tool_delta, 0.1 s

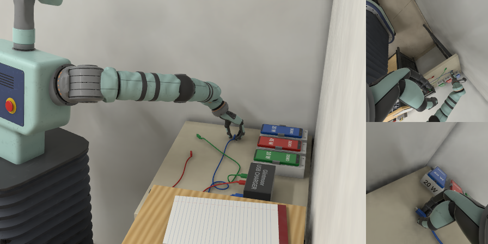R 210 941 1867, 3 99 10, 97 0 -23, 11, tips 13 27 104, 18 51 105, 4 51 105. L -316 760 1927, 94 -31 -12, -26 -92 31, 22, tips 13 -22 104, 17 -56 106, 4 -57 105. Base. Camera 955, 1 43 90, 100 -2 0

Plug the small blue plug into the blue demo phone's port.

R500500499500500500491t500504500i500494500m500495500 L500500500t500500500i500500500m500501500 B500500500
